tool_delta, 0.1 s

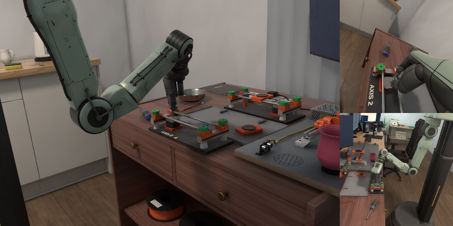R -11 311 1099, 0 100 0, -13 0 99, 2, tips 19 42 148, 21 73 149, 8 53 76, -13 51 68. Base. Camera 412, -2 30 96, 100 6 0

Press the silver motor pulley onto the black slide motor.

R500500505500500500498t503516495i503485495m500500500r500500500 B500500500
